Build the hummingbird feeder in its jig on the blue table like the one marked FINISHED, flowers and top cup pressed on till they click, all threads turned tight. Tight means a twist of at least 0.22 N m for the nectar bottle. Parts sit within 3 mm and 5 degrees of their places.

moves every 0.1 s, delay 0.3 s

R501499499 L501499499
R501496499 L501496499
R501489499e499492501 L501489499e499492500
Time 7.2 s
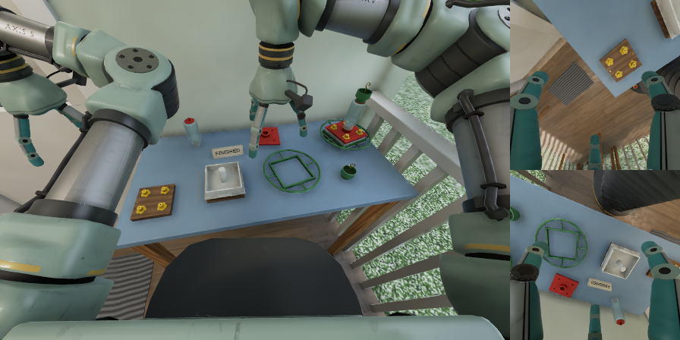C549 R510568338500600500400500499142t500418647i571541647m429541647e576522319 L391572336500600500600500501142t500582647i571459647m429459647e457534323

R500480498e499482500 L500480499e499482500
R500471498e498474500 L500470498e499473500
R500467498e498470500 L500467498e499470499
R500468498e498472500 L501467498e499471500
R500471499e499473501 L501471499e499473500
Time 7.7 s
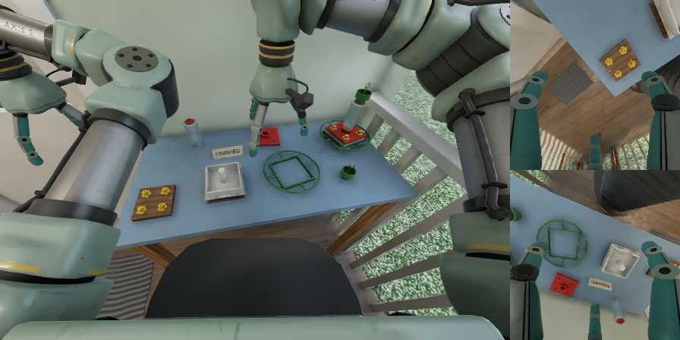C549 R510567338500600500400500499142t500418647i571541647m429541647e576520318 L391571336500600500600500501142t500582647i571459647m429459647e456532323

R500475499e499476502 L501475499e500476501
R501481499e500481503 L500481499e500481502
R501489499
hold
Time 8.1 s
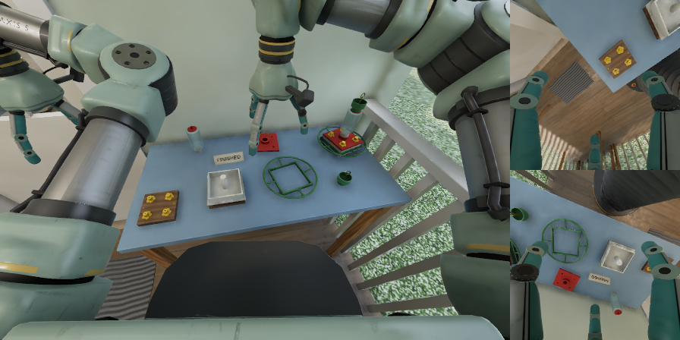C549 R510566338500600500400500499142t500418647i571541647m429541647e576520318 L391570336500600500600500501142t500582647i571459647m429459647e456532323

hold
hold
hold
hold
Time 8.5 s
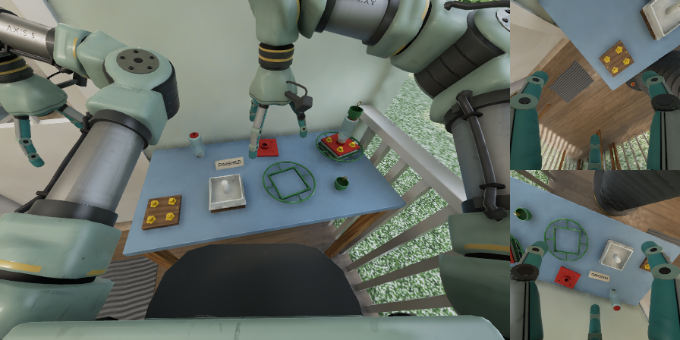C549 R510568338500600500400500499142t500418647i571541647m429541647e577523319 L391573336500600500600500501142t500582647i571459647m429459647e457535324

B502499502
B509494509
B521487520
B533479531
B541475538
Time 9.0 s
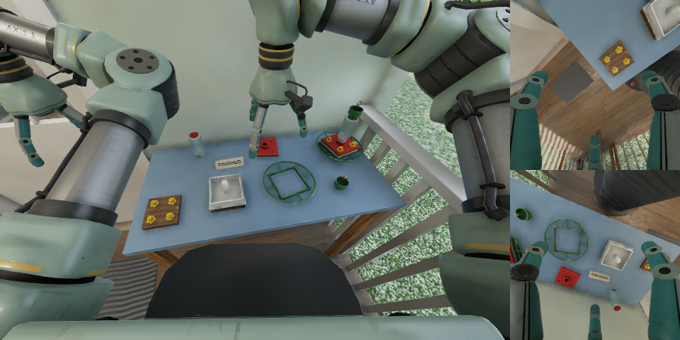C549 R510568338500600500400500499142t500418647i571541647m429541647e577523320 L391572336500600500600500501142t500582647i571459647m429459647e457534324

B544473540
B542475538
B535478533
B523485523
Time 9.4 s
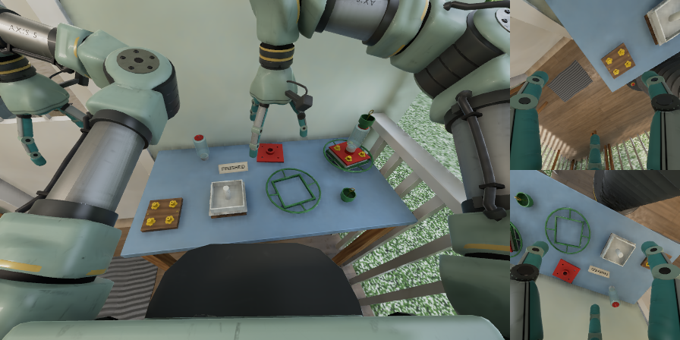C549 R511568339500600500400500499142t500418647i571541647m429541647e577523323 L391572337500600500600500500142t500582647i571459647m429459647e457534326

B510493511
hold
hold
hold
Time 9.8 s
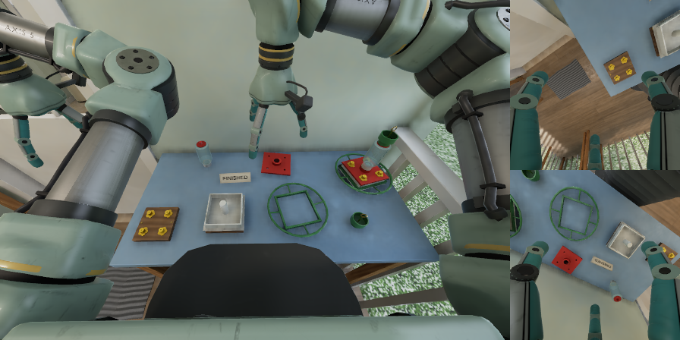C550 R510568337500600499400500499142t500418647i571541647m429541647e576522317 L391572335500600499600500501142t500582647i571459647m429459647e455534321

hold
hold
hold
hold
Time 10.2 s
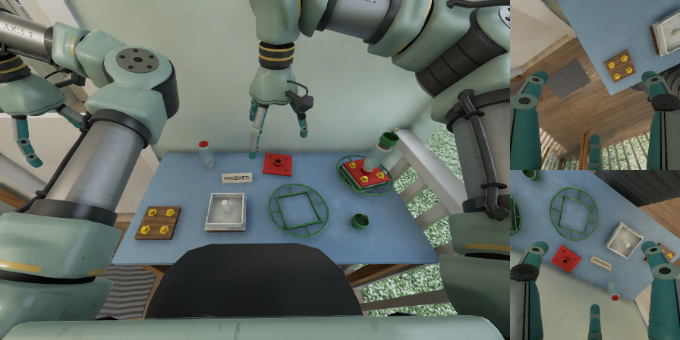C549 R511567338500600500400500499142t500418647i571541647m429541647e577523320 L391572336500600500600500501142t500582647i571459647m429459647e457534325

hold
R500498497 L500498497
Lt500505498i504498498m496498498
Lt500514492i512493493m488493493
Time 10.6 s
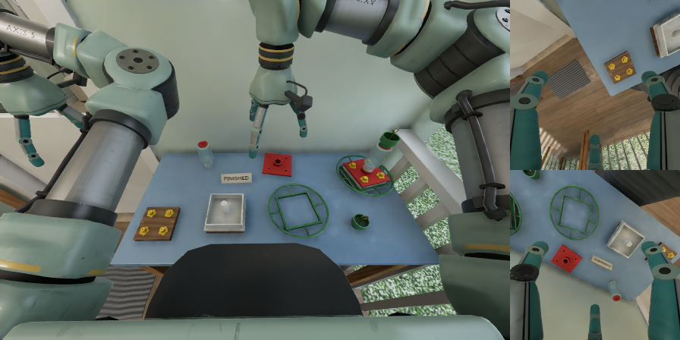C549 R510568338500600500400500499142t500418647i571541647m429541647e576523318 L391572336500600500600500501142t500582647i571459647m429459647e456534323

Lt500523485i520489486m480488486
Lt500522483i521488484m479488484
Lt500515487
hold
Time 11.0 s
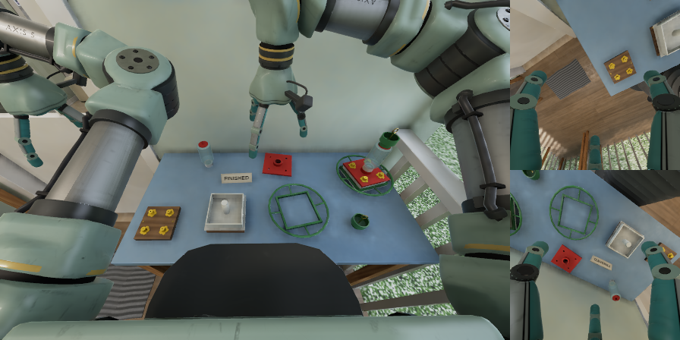C549 R510568338500600500400500499142t500418647i571541647m429541647e577523319 L391572336500600500600500501142t500591642i578455643m422455643e457534323

Lt500502498
hold
hold
L500500499
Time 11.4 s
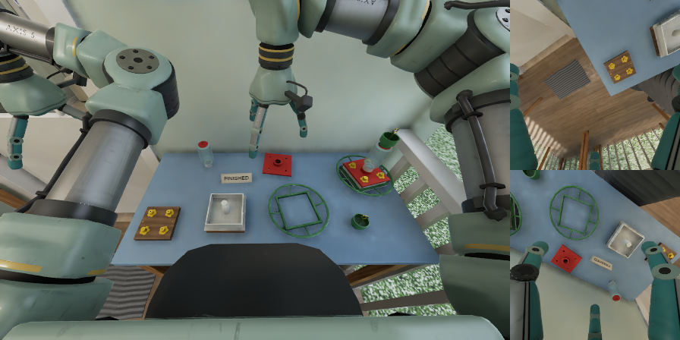C549 R510568338500600500400500499142t500418647i571541647m429541647e577523319 L391572336500600500600500501142t500609627i595445629m405445629e457534323

L498502499500499500500
L495506498501498500500
L492511498502496501500e492514504
L489516497503495501500e490521505
L485520496503493502500e490525505
L481523494504492502500e486529505
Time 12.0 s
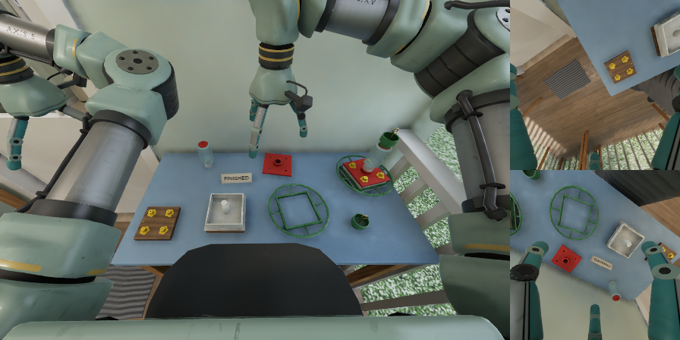C549 R510568338500600500400500499142t500418647i571541647m429541647e576523319 L390574336500600500600500502142t500610627i595445629m405445629e455536324

L477526492504491503500e483533505
L473528490505490505500e482538504
L469529488506489506500e480543503
L466531485506489508500e477550500
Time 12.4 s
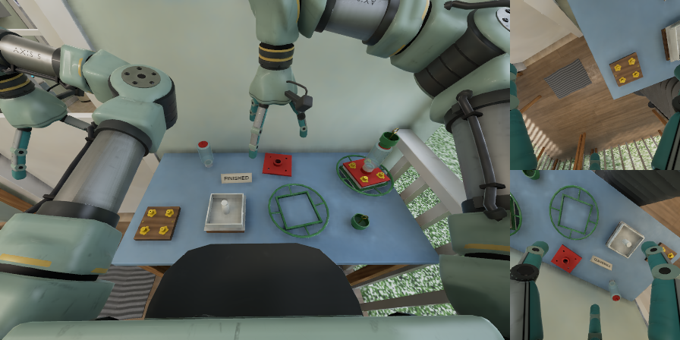C549 R510568338500600500400500499142t500418647i571541647m429541647e577523319 L385581336498600504600502510142t500610627i595445629m405445629e451544326

L462529482507489510500e476553498
L458527479507489513500e474557494
L456525476507490515500e473561490
L454520473507491517500e471563485
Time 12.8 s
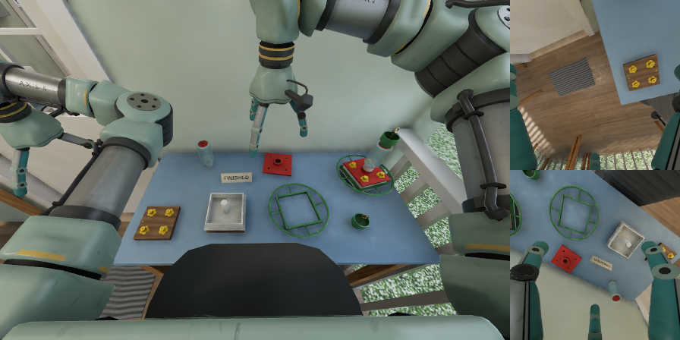C549 R510568338500600500400500499142t500418647i571541647m429541647e577522319 L374591332490599509597507522142t500609627i595445629m405445629e444559326

L454513471507493520500e471564480
L454508470507495522500e469565474
L456500470506497524500e468566468
L459493472505500526500e467564462
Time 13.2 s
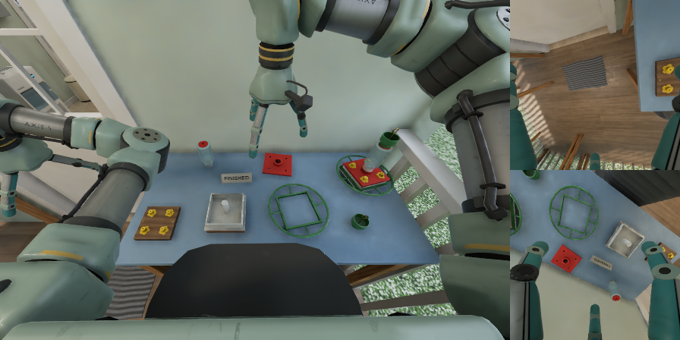C549 R510568338500600500400500499142t500418647i571541647m429541647e577523319 L359599325473595515592521534142t500609627i595445629m405445629e434579322

L464486475504504528500e467562456
L471481479502509529500e467559450
L480477486500514528500e466555445
L489477495497520527500e464550440
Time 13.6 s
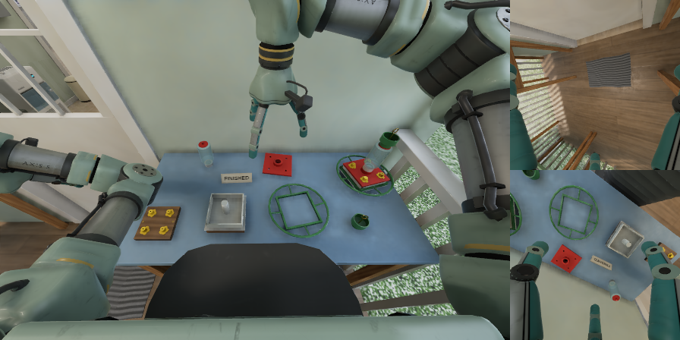C549 R510568338500600500400500499142t500418647i571541647m429541647e577523319 L343599316448583519582542539142t500609627i595445629m405445629e424600311

L498483507493526524500e463543436
L506495518487532520500e464535435
L512510526481537513500e465525439
L515527529475539507500e466515445
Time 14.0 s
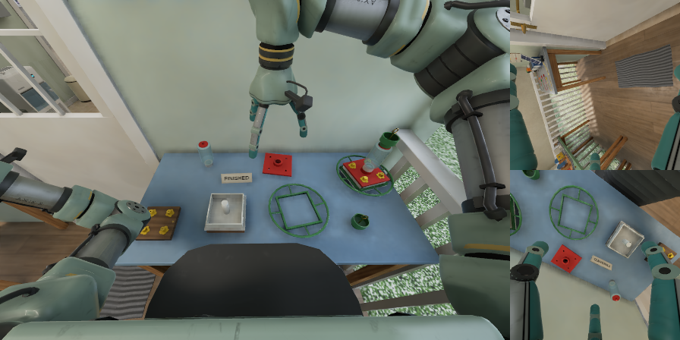C549 R511568338500600500400500499142t500418647i571541647m429541647e577523319 L336592312428563529569567526142t500609627i595445629m405445629e412617293

L515540527471539501500e466507452
L515548523470538497500e467500459
L514550518470537494500e467493466
L514547513471535492500e468487472
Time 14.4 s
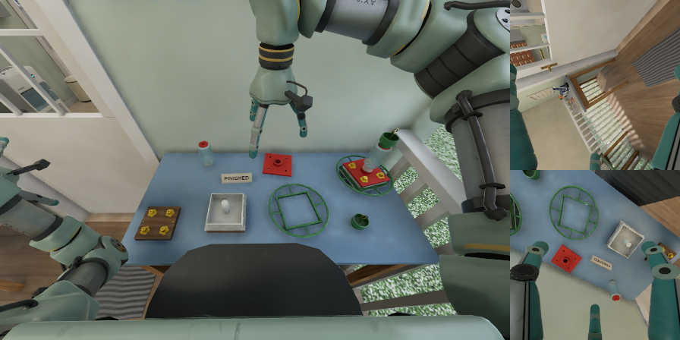C549 R511568338500600500400500499142t500418647i571541647m429541647e577523319 L339596321434561544560578483142t500609627i595445629m405445629e401623274

L514542508473532491500e467482477
L513535504475529491500e468478481
L513528500478526491500e468476484
L512522496480522490500e470473487
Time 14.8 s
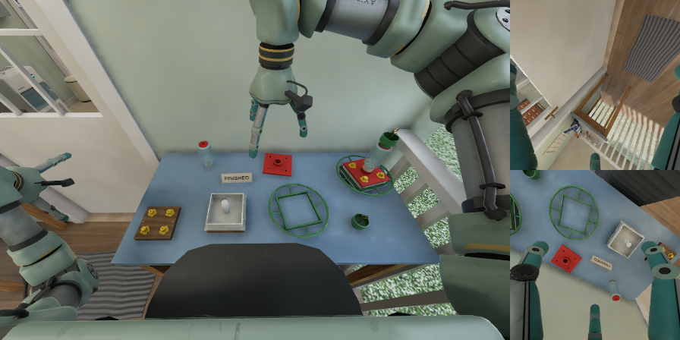C549 R511568338500600500400500499142t500418647i571541647m429541647e577523319 L344613328457579543547561436142t500609627i595445629m405445629e390620263

L511516493482519490500e472472489
L509512490484515490500e474471491
L508508488485513491500e476472493
L507506486486510491500e479473494
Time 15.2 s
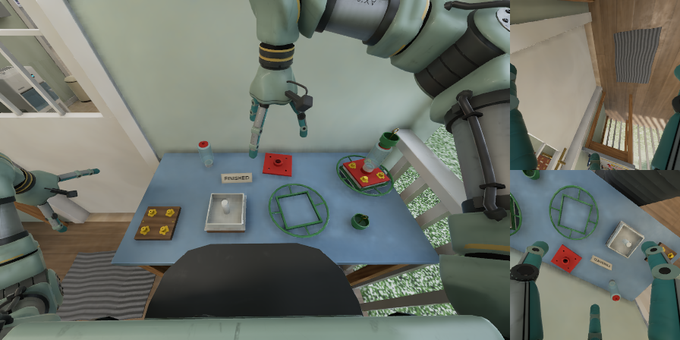C549 R511568338500600500400500499142t500418647i571541647m429541647e577523319 L349624328476592530530537412142t500609627i595445629m405445629e380612257

L505503485487508492500e482475495
L504501484489506493500
L503500485490504494500
L502499486491503495500
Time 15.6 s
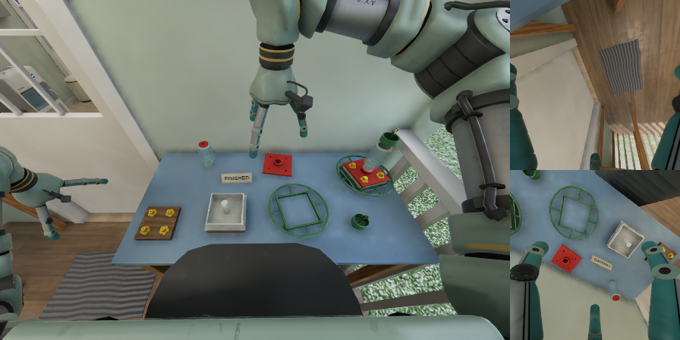C549 R511568338500600500400500499142t500418647i571541647m429541647e577523319 L352627324490598516519518403142t500609627i595445629m405445629e372603254

L501498488493502495500
L501498490495501496500
L501498492496500497500
hold
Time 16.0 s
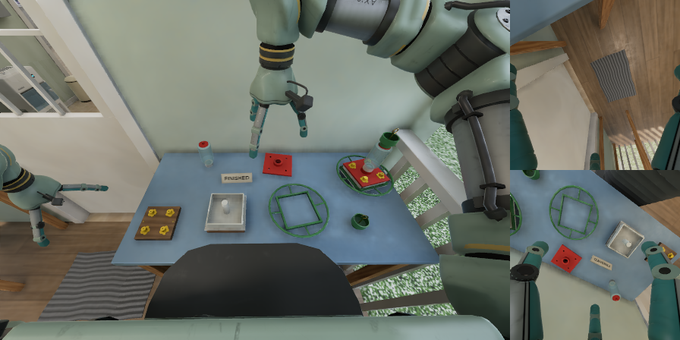C549 R511568338500600500400500499142t500418647i571541647m429541647e577523319 L352628319497600504515505401142t500609627i595445629m405445629e368596252

L501498497
hold
hold
hold
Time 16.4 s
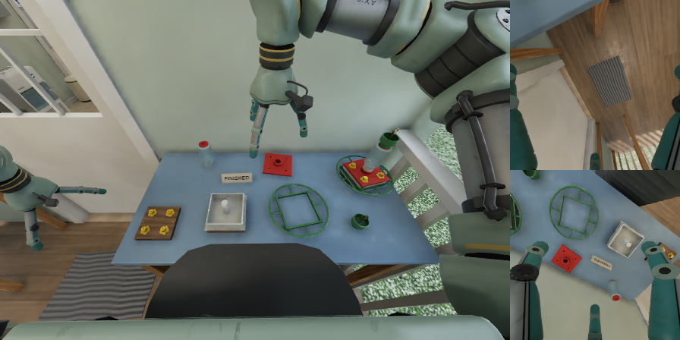C549 R511568338500600500400500499142t500418647i571541647m429541647e577523319 L352628317500600500514500401142t500609627i595445629m405445629e366593252

L501498498
L502497498
L502496497
hold
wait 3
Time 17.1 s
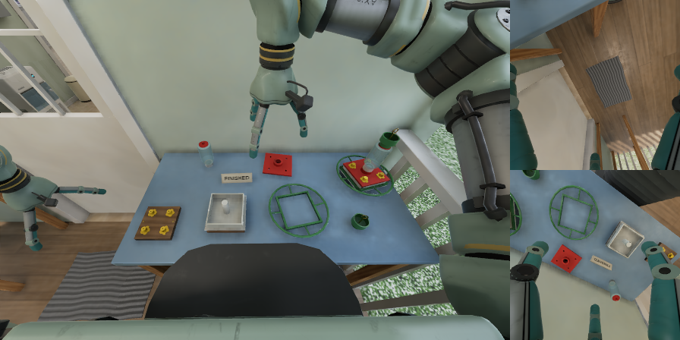C549 R511568338500600500400500499142t500418647i571541647m429541647e577523319 L353628316500600500514500401142t500609627i595445629m405445629e366593251

Rt500498499i502501499m498501499
Rt500491495i508505495m492505495
Rt500482488i517510489m483510489
Rt500477483i521512484m479512484
Rt500481485i518510486m482510486
hold
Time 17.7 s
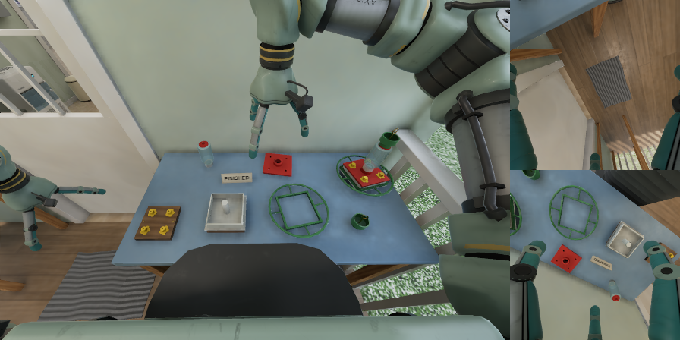C549 R511568338500600500400500499142t500410642i578545643m422545643e577523319 L353628316500600500514500401142t500609627i595445629m405445629e366592251

hold
Ri502501498m498501498
hold
R504502498t500509507i492496505m508496505 Lt500491507i492505505m508505505
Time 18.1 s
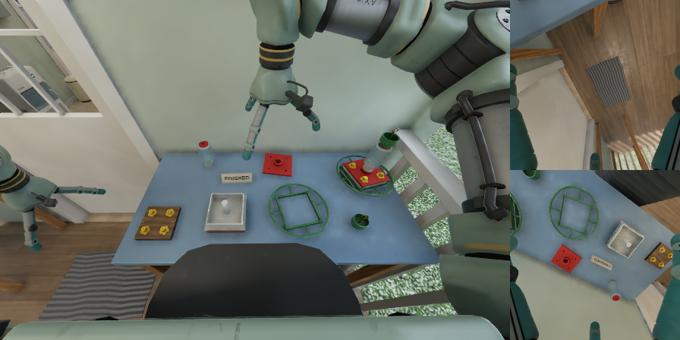C549 R511568338500600500400500499142t500391627i595555629m405555629e577523319 L353628316500600500514500401142t500609627i595445629m405445629e366592251

R510509498500499500500t500512510i489494508m511494508 Lt500487510i489506508m511506508
R518520497500498500500t500511509i489494508m511494508 Li490506507m510506507
R527533496500497500500i496497503m504497503 Lt500487509i490505507m510506507
R533543494500496500500t500504503i497498503m503498503 Lt500489508i491505507m509505507
R536551494500496500500t500502501i495497503m505497503 Lt500490507i489506508m511506508
R536554494500495500500t500508504i487493507m513493507 Lt500490506i490506507m510505507
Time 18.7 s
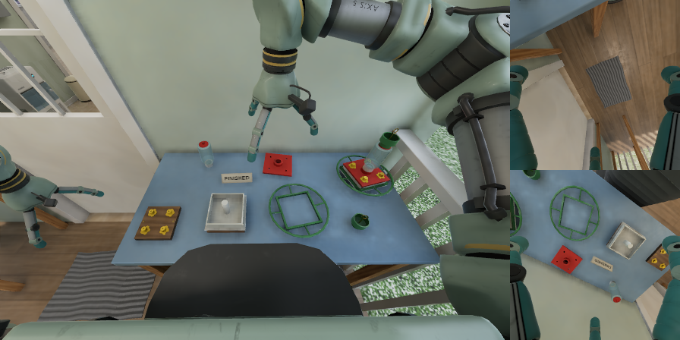C549 R514572338500600500400500498142t500402636i585549636m415549636e582527319 L353628316500600500514500401142t500597636i585451636m415451636e366592251

R535556494500495500500t500501501i499499501m501499501 Lt500491504i490506505m510506505
R534556494500495500500t500499500 Lt500500499i496502502m504502502
R534556494500496500500 Lt500489503i481511506m519511506
R534557494500496500500 Lt500501500i498501501m502501501
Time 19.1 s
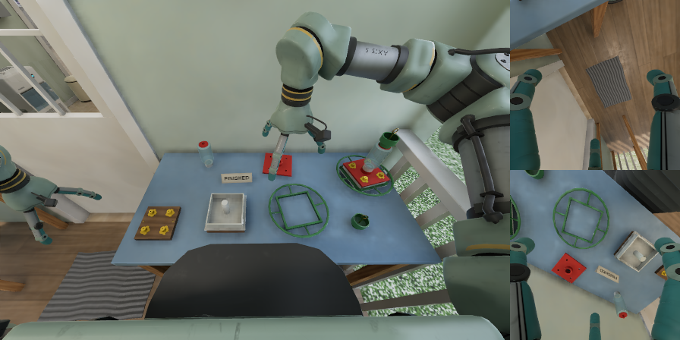C549 R525589337500600500400500493142t500408639i578545641m422545641e594539318 L353628316500600500514500401142t500584645i574457645m426457645e366592251

R533557494500496500500i501501499m499501499 Lt500499501
R532558494500495500500 Lt500500501i502499499m498499499
R531558494500495500500 Lt500499499i503498498m497498498
R529558495501495500500 Lt500499500
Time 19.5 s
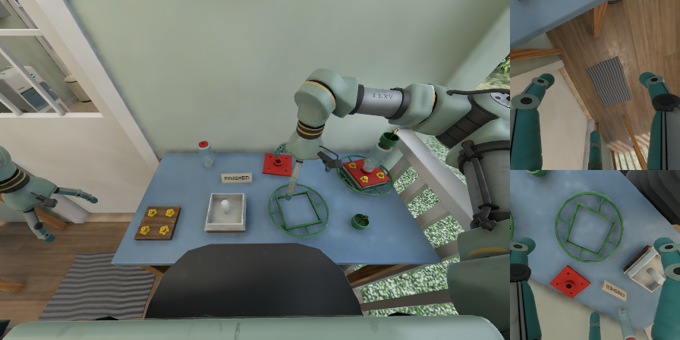C549 R536608335500600500401500488142t500405639i582547639m418547639e604551314 L353628316500600500514500401134t500579647i563463649m437463649e366593251

R526557495501496500500
R520550496501496500500
R514540497
R508527498
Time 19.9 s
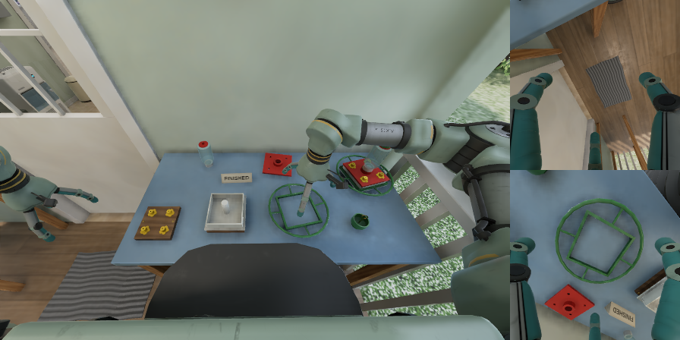C549 R546627334500600500402500482142t500405639i583548638m417548638e612563308 L352628316500600500514500401141t500579647i567461647m433461647e365593251

hold
hold
hold
hold
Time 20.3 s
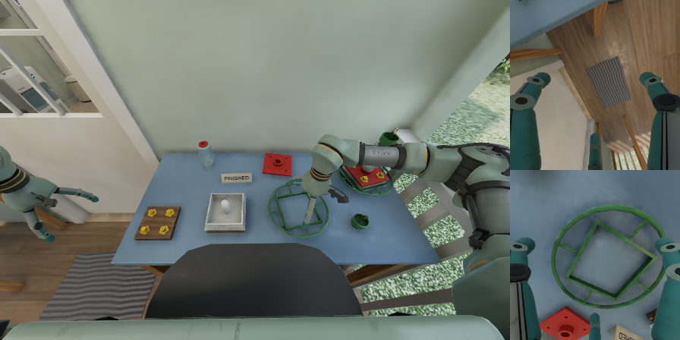C549 R550641333500600500402500480142t500405639i583548638m417548638e614569306 L352628316500600500514500401142t500579647i568460646m432460646e365593251

hold
hold
R501498499
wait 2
R501507499 Lt500491499i495503500m505503500
R501516499500500501500 Lt500489499
R501524499 Lt500494500i495503500m505503500
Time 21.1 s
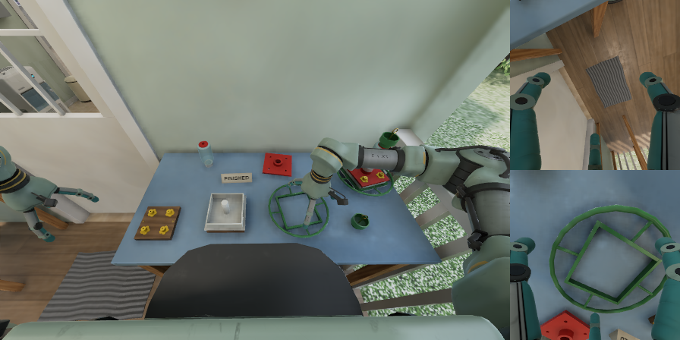C549 R550641333500600500402500480142t500405639i583548638m417548638e614569306 L352628316500600500514500401142t500579647i568460646m432460646e366593251

R501524499 Lt500499500i496503500m504503500
R501517499 Li496502500m504502500
Lt500499500
Lt500500501
